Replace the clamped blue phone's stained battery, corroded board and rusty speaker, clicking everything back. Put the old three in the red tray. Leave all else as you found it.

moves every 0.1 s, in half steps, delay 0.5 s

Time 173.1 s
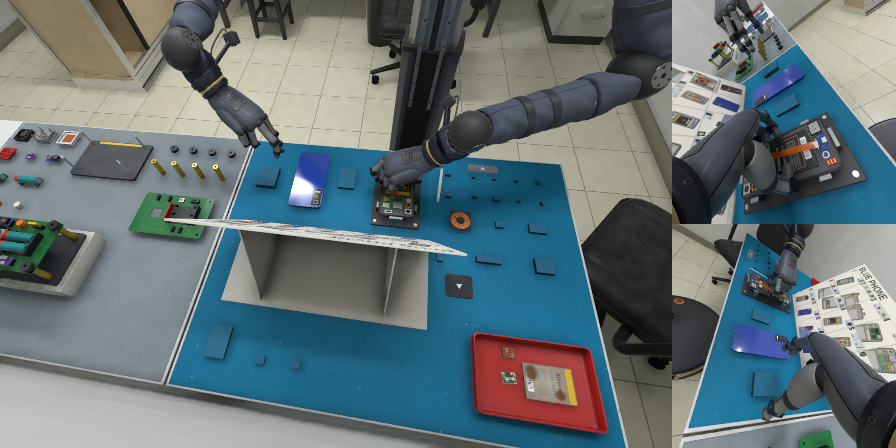C560 R451633385501600500584499446095t515492624i524601626m506602625r490540566l479539560e435575473 L529655370496600507600505497027t516483607i516426608m506457574r490459566l479461559e631597383

L501496501500466500500
L501498501501462499500t499498500
L501498501501462499500
L501498501500462500500
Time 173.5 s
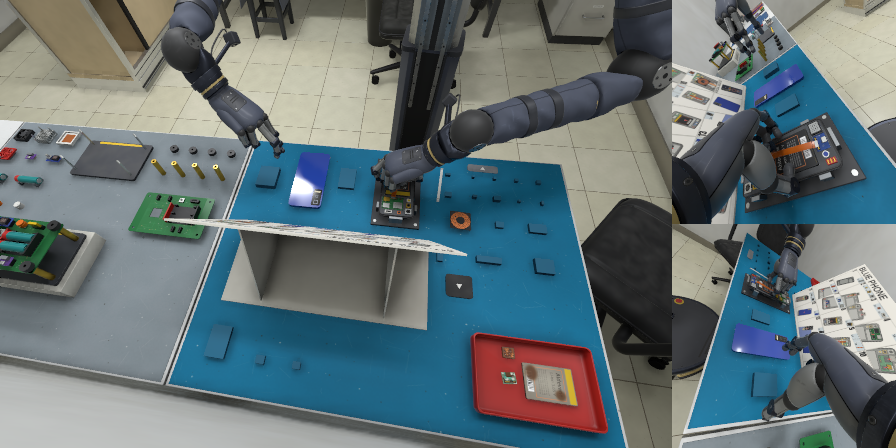C560 R452633385501600500584499446095t515492624i524601626m506602625r490540566l479539560e435575472 L529654370496600508600505497028t518484607i516426608m506457574r490459566l478461560e631597383

L500498500499462499500t499500500
L500498500500462497500
L501498501499462499500
L501498501499462499500
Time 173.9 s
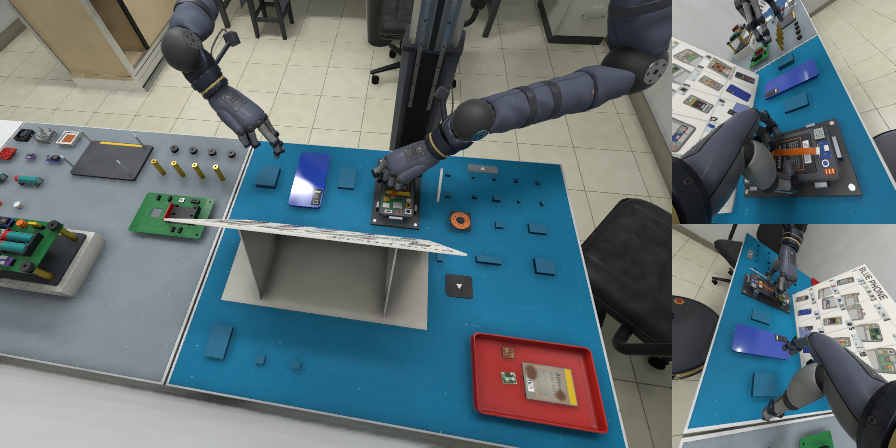C560 R452633385501600500584499446095t515492624i524601626m506602625r490540566l479539560e435575472 L530653370495600507598504520025t518481606i516426608m506457574r490459566l478461560e632600391

L501498501501462499500
L501498501501462499500
L501498501499462499500
L501498501499462499500e471504542
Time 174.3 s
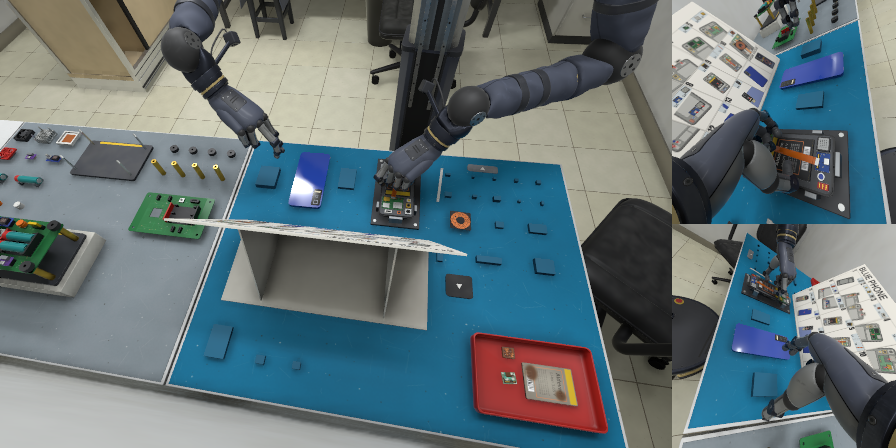C560 R451633385501600500584499446095t515492624i524601626m506602625r490540566l479539560e435575472 L530653370493600506588503547025t516481606i516426608m506457574r490459566l478461560e630604404

L501498501501462499500e481504515
L500498500501462499500e484504501
L500498500500462497500e485502495
L500498500500462497500
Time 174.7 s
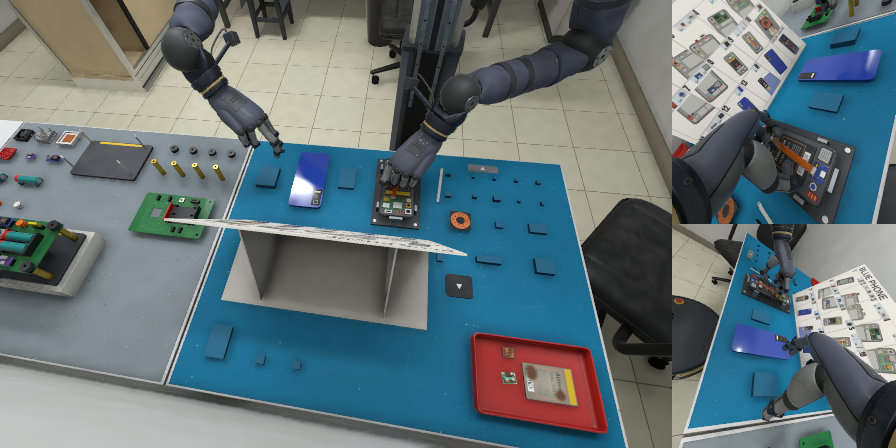C560 R451633385501600500584499446095t515492624i524601626m506602625r490540566l479539560e435575472 L530652370493600505571502571025t516481606i516426608m506457574r490459566l478461560e624606418

L500498500501462499500e470504515
L500498503501462499500e476504504
L501498501499472499500
hold
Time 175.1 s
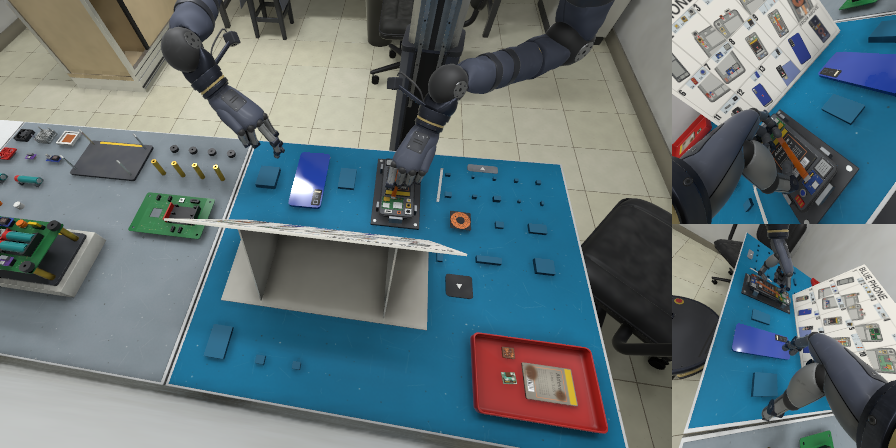C560 R451633385501600500584499446095t515492624i524601626m506602625r490540566l479539560e435575473 L530652370492600503550501586025t516481606i516426608m506457574r490459566l478461560e620607424

L500500500500498500500
L500500500
hold
hold
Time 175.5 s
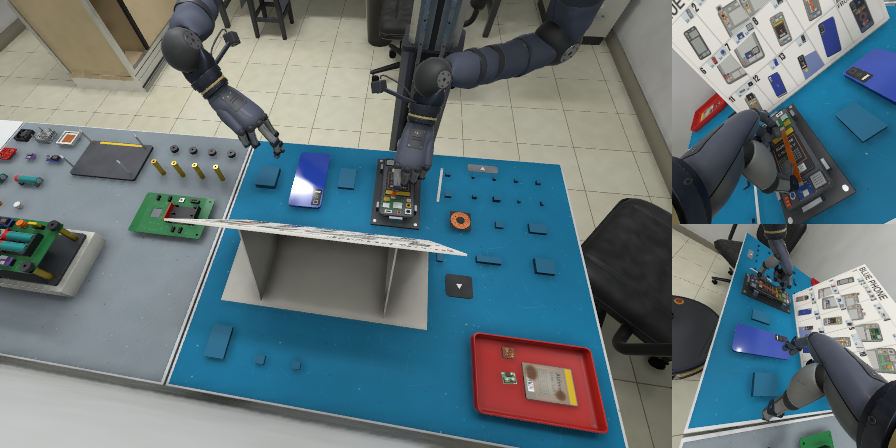C560 R451633385501600500584499446095t515492624i524601626m506602625r490540566l479539560e435575472 L531651370493600502520500598025t516481606i516426608m506457574r490459566l478461560e614608425

L501510499501514499500
L503520500501526499500
L503520500500520500500
L500514500500506500500
L497508500500490500500
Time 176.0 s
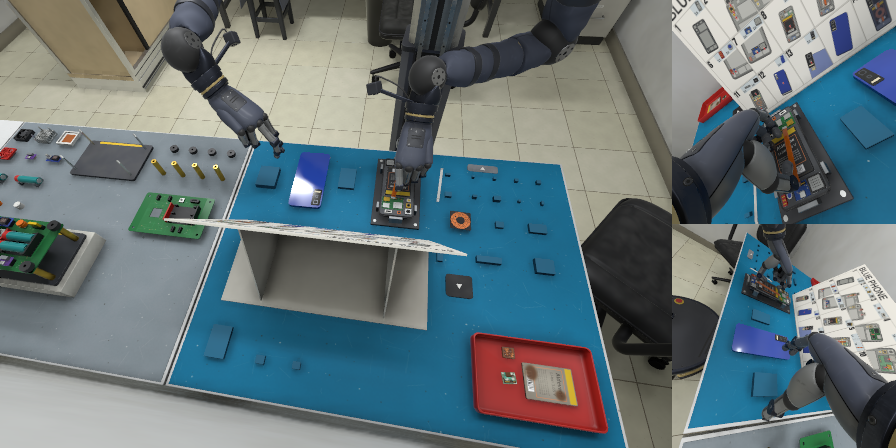C560 R451633385501600500584499446095t515492624i524601626m506602625r490540566l479539560e435575472 L531651370493600501514500599025t516481606i516426608m506457574r490459566l478461560e612608426

L499506501500480500500
L499506501500478500500t501500500
L500504500500480500500
L500504500500486500500
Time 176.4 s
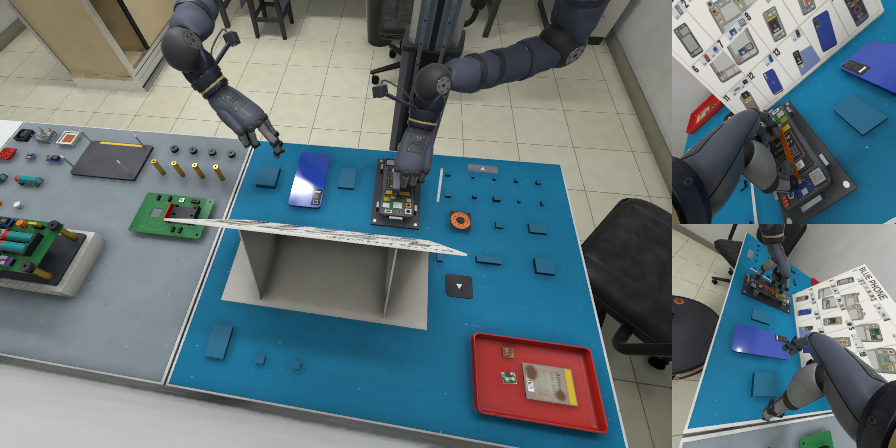C560 R452633385501600500584499446095t515492624i524601626m506602625r490540566l479539560e435575473 L531655370494600502527500596025t516481606i516426608m506457574r490459566l478461560e616607423

L500504500501496499500e497502497
L500504500501504499500i500499501
L500506500500508500500t501500501
L500510500500506500500
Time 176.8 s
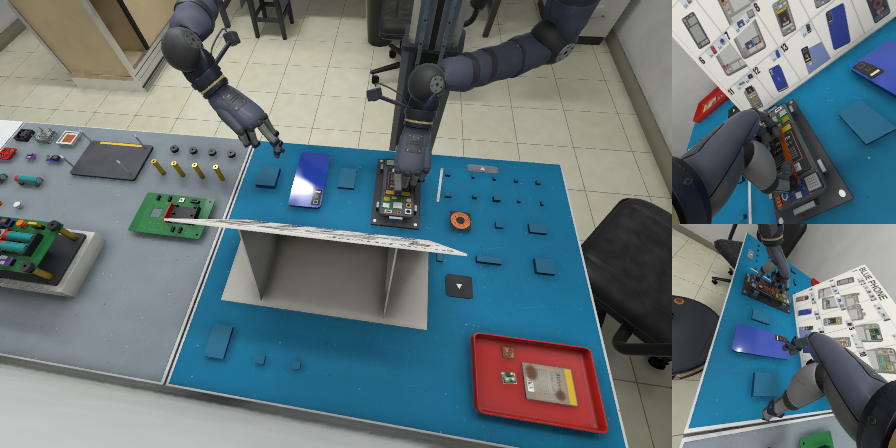C560 R451633385501600500584499446095t515492624i524601626m506602625r490540566l479539560e435575472 L531655370493600501516500599024t516481606i516426607m506457574r490459566l478461560e613608426

L500514500
L501518501i500498502
L501522501i499498502
hold
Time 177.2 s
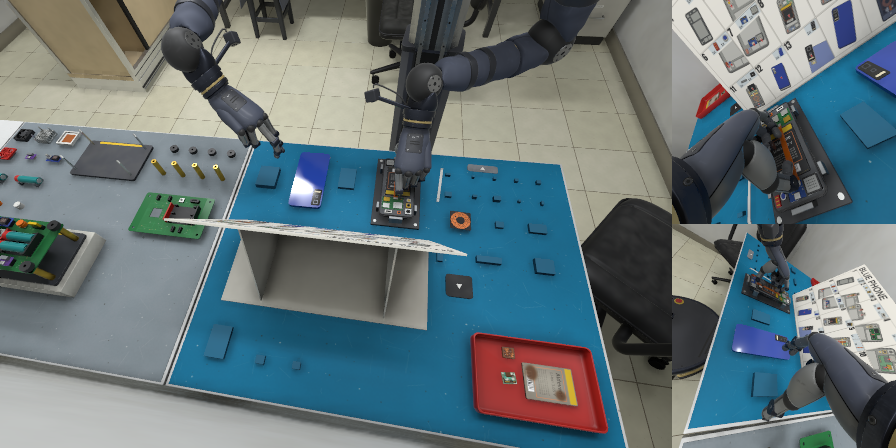C560 R452633385501600500584499446095t515492624i524601626m506602625r490540566l479539560e435575472 L531655370493600501512500599024t516481606i516426607m506457574r490459566l478461560e612608427

Li499498502
L500512500
L500502500
L500500500t501501501i499497502
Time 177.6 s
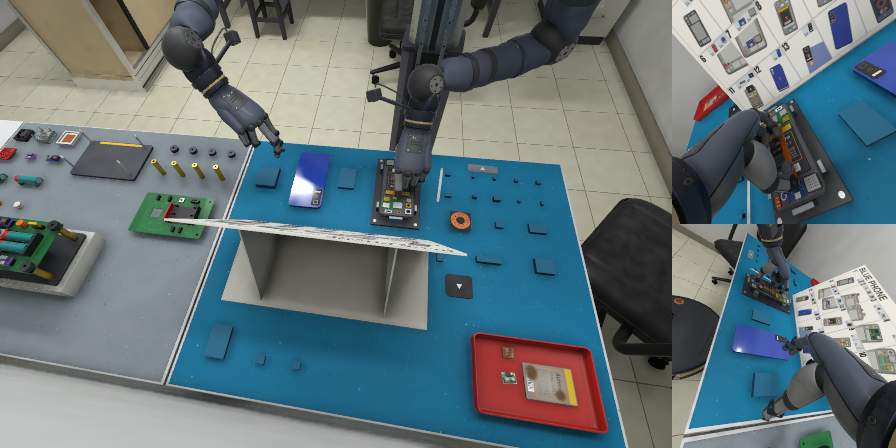C560 R452633385501600500584499446095t515492624i524601626m506602625r490540566l479539560e435575472 L531655370493600501514500599024t516480606i517426607m506457574r490459566l478461560e612608426

Lt501501501
hold
Lt499500500
L501500501t500496500i501504501
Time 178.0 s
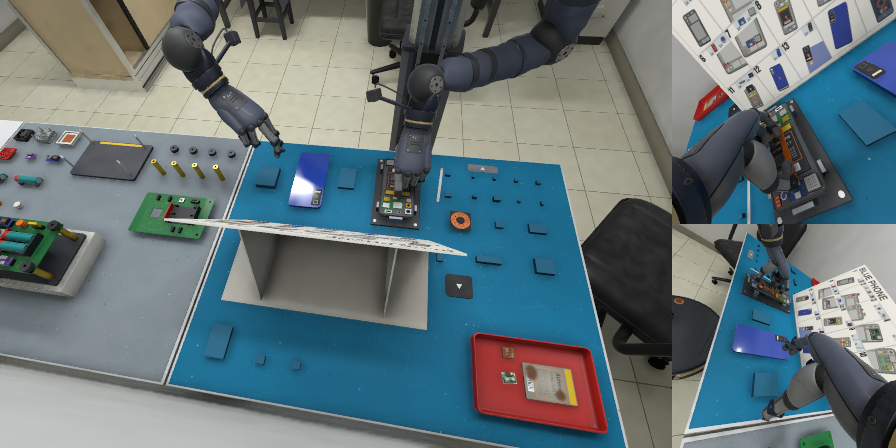C560 R452633385501600500584499446095t515492624i524601626m506602625r490540566l479539560e435575473 L531655370493600501514500599024t516480606i516426607m506457574r490459566l478461560e612608426

L503480500500502500500t500488499i501512500
L506462500500506500500i502513499
L510462502500518500500i501506499
L516474502500530500500i501504498
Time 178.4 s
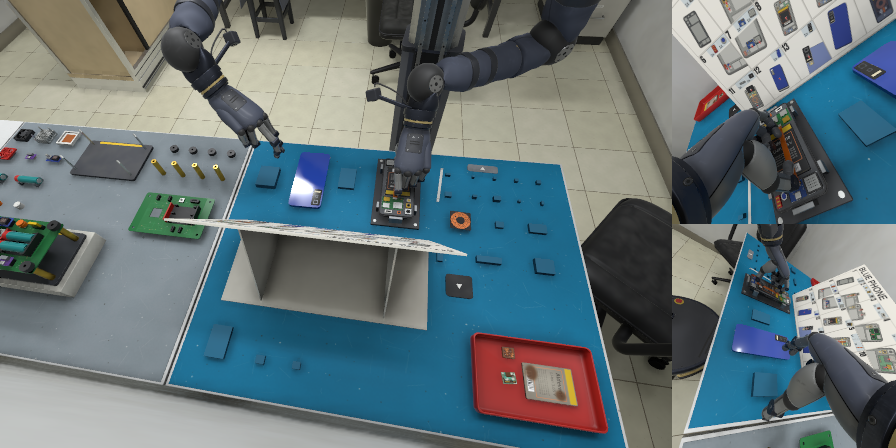C560 R451633385501600500584499446095t515492624i524601626m506602625r490540566l479539560e435575473 L531655370493600501514500599025t517481607i516425608m506457574r490459566l478461560e612608426

L520482500500536500500t501493496i502513493m500500497r500500498l501499498e556492460
L524488499501536501500t500502500i500502500m500500501r500501500l500499500
L527494499501536501500t500500501m500500501r500500501
L527498502500538500500t501495499i501503500m500499500r500500499l500500499
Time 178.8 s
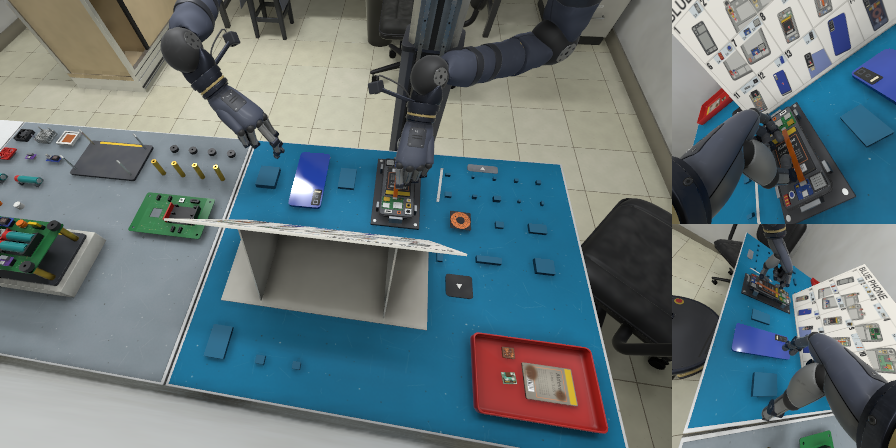C560 R451633385501600500584499446095t515492624i524601626m506602625r490540566l479539560e435575473 L531650370493600501518500598009t517471606i518436608m506457574r490459566l478461560e613608426

L525498503500536500500t500500501i499498501m500499500r500500501l500500501
L527500502501536501500i499498501
L525502501501536501500m500500501r500500501
L525502501500536500500
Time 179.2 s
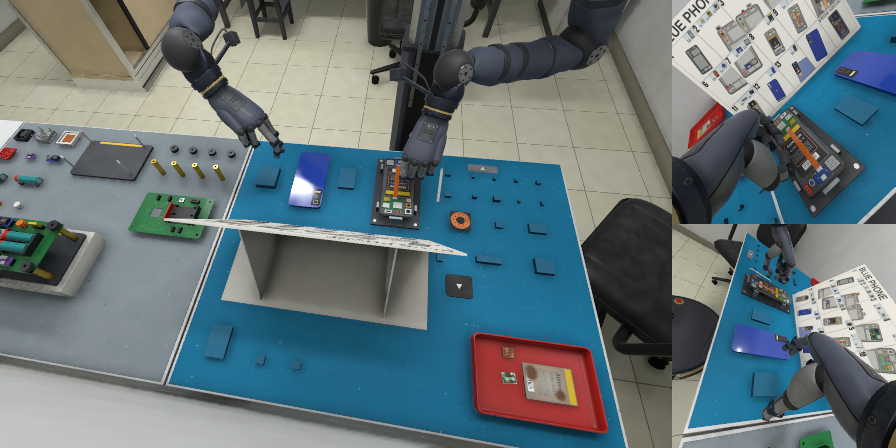C560 R451633385501600500584499446095t515492624i524601626m506602625r490540566l479539560e435575473 L535646370494600503540500592000t518466604i519444604m506457572r490460565l479461558e624606419

L525500501500538500500
L527500502501538501500
L528500501501536501500
L528500501501536501500
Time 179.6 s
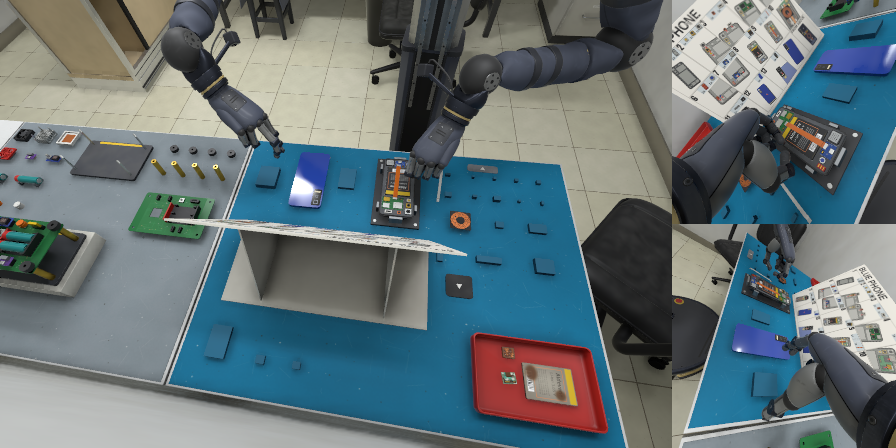C560 R451633385501600500584499446095t515492624i524601626m506602625r490540566l479539560e435575472 L541646371494600504564500577003t518466606i518440607m506456574r490460566l478461559e637602410

L527502502500536500500
L524506502500536500500
L523510500501536501500
L521514502501536501500
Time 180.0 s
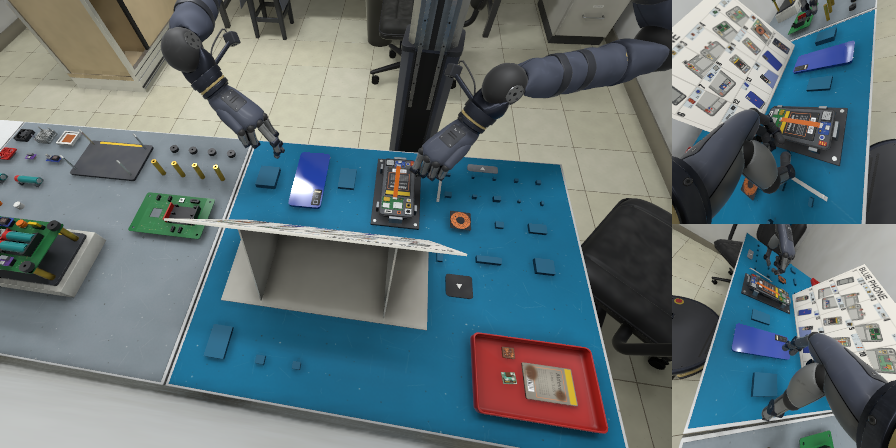C560 R451633385501600500584499446095t515492624i524601626m506602625r490540566l479539560e435575473 L547646371496600506583501556005t517468606i518439608m506456574r490460566l478461560e648594399

L517524500500534500500
L511532500500530500500
L507540502
L503542500501506501500
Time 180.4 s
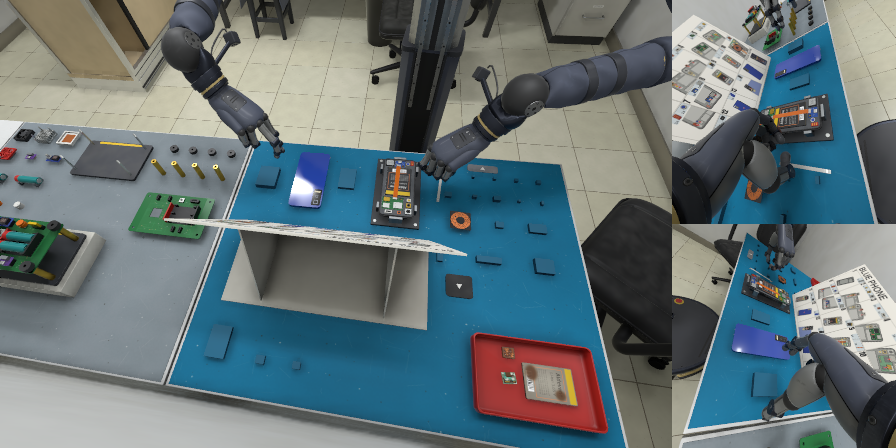C560 R452633385501600500584499446095t515492624i524601626m506602625r490540566l479539560e435575473 L553647371497600506596501527005t517468606i518439608m506456574r490460566l478461560e655586389

L501526501
L500508500
hold
hold
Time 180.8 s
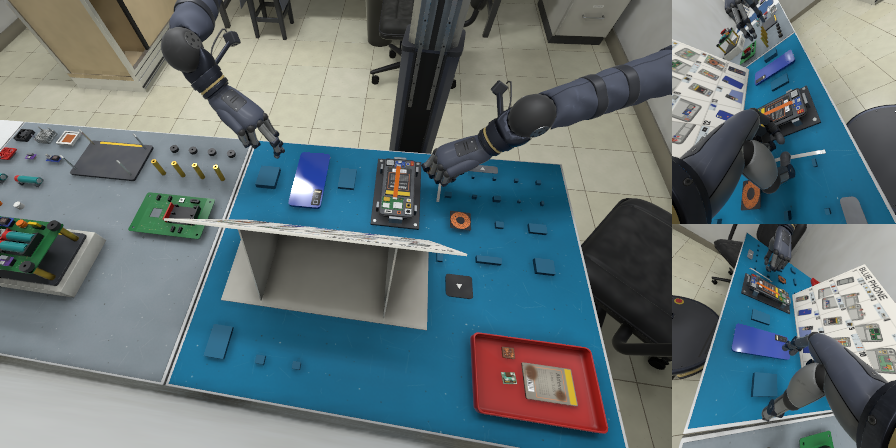C560 R452633385501600500584499446095t515492624i524601626m506602625r490540566l479539560e435575473 L556653371499600507600501504005t517468606i518439608m506456574r490460566l478461560e656580381

hold
hold
hold
L500514500
L501530499499498499500
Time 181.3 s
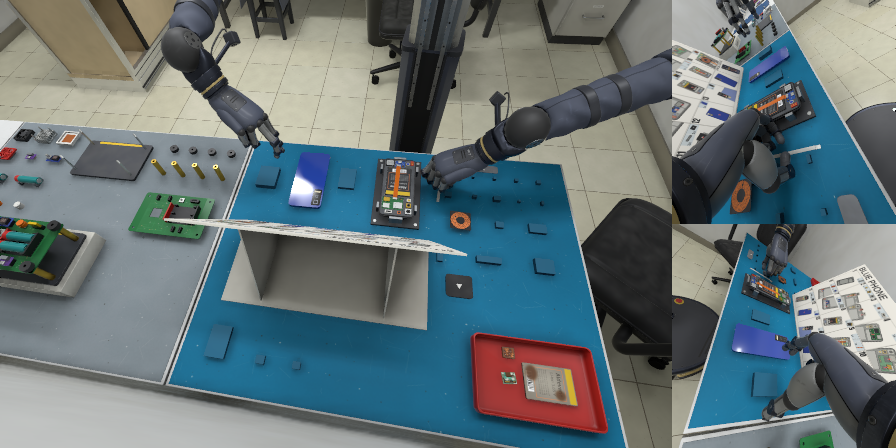C560 R451633385501600500584499446095t515492624i524601626m506602625r490540566l479539560e435575473 L557657372498600507600502503005t517468606i518439608m506456574r490460566l478461560e654581380

L500528500
L500516500
L500508500
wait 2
Lt500495500i501505500
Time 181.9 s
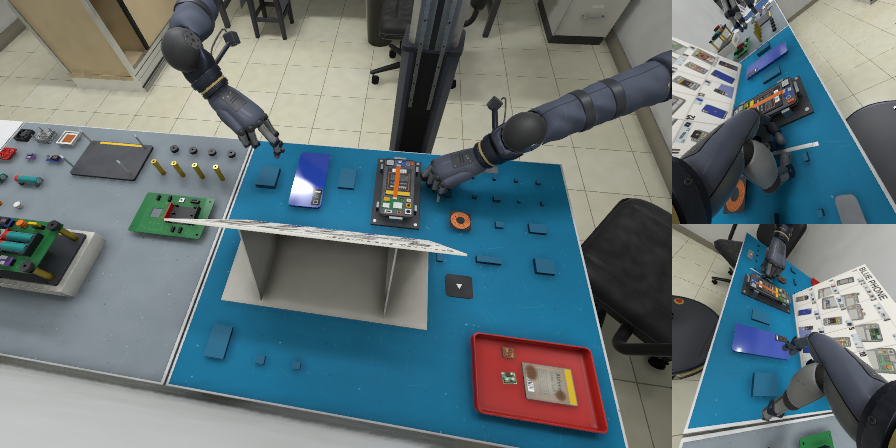C560 R451633385501600500584499446095t515492624i524601626m506602625r490540566l479539560e435575472 L557661371499600507600501504005t517468606i518439608m506456574r490460566l478461560e653582381

hold
hold
Li500505500
hold
Lt500503500i500504500
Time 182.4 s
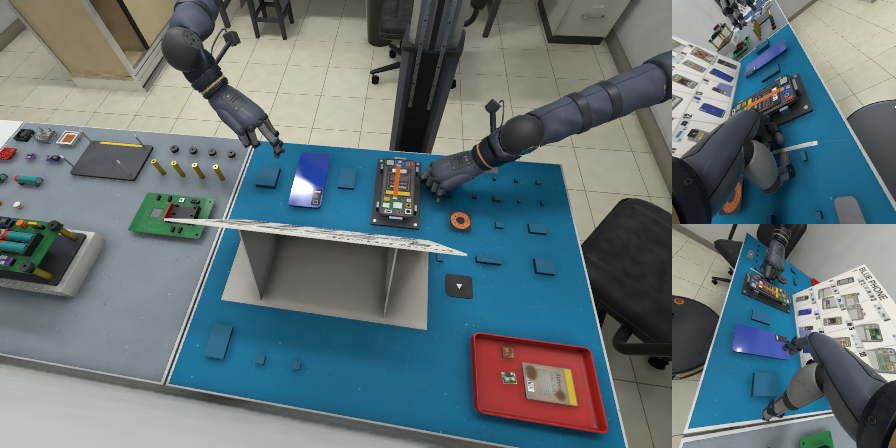C560 R452633385501600500584499446095t515492624i524601626m506602625r490540566l479539560e435575472 L556663371498600507600501504005t517468606i518439608m506456574r490460566l478461560e653583381

Lt500503500i500500501
Lt500500499i500502499m500500499r500500499l501500498
L504500502t500498499m500500497r500500497
L503494500l501500497
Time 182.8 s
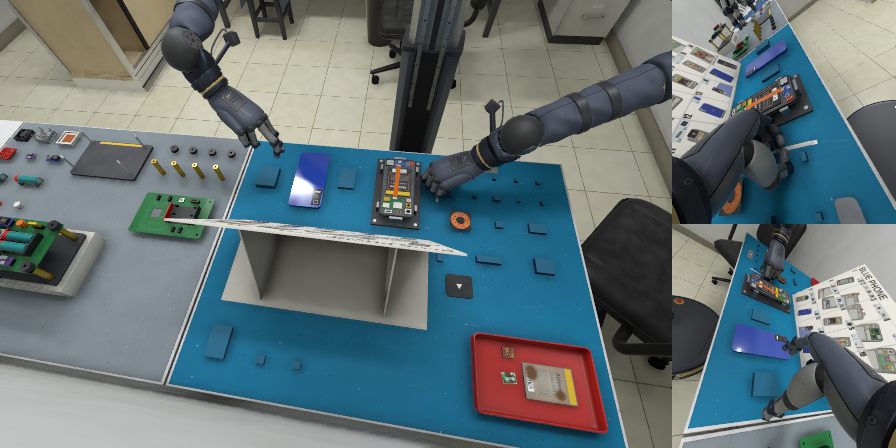C560 R451633385501600500584499446095t515492624i524601626m506602625r490540566l479539560e435575472 L556663371498600507600501504000t517463606i519445607m506456574r490460566l478461560e653583381

L501484499t500498500m500500497r500500497
L500476500i500501500m500500497r500500497l500500498
L500474500m500500497l500500498
L500478500t500498500i500502500m500500497r500499498
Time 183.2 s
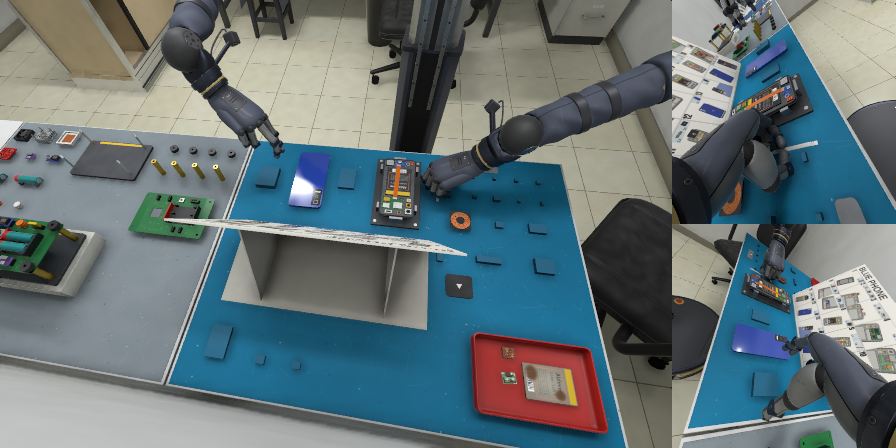C560 R451633385501600500584499446095t515492624i524601626m506602625r490540566l479539560e435575473 L556663371498600507600501504000t517464606i519446607m506456573r490460566l479461559e653583381

L500486500l500499498
Lt500498499
Lt500497499i500503499
L500500500r499499499
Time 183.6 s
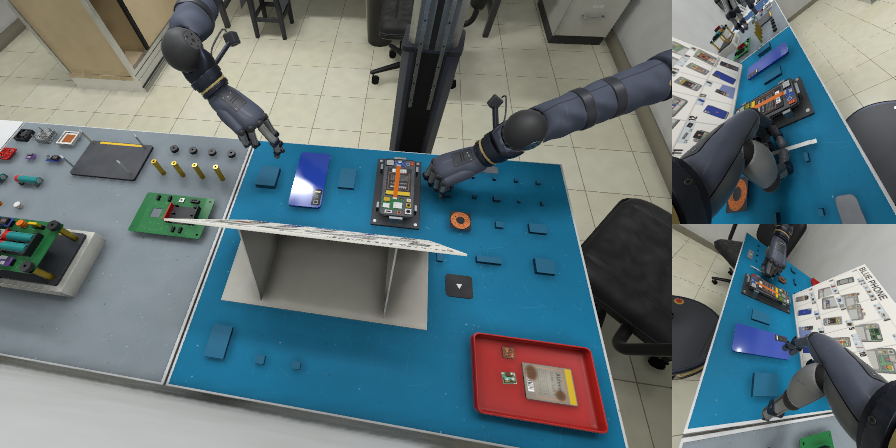C560 R451633385501600500584499446095t515492624i524601626m506602625r490540566l479539560e435575472 L557659371499600507600501504000t517463606i519447607m506456569r490460562l479460556e654582381

hold
hold
L500482500
L497464500
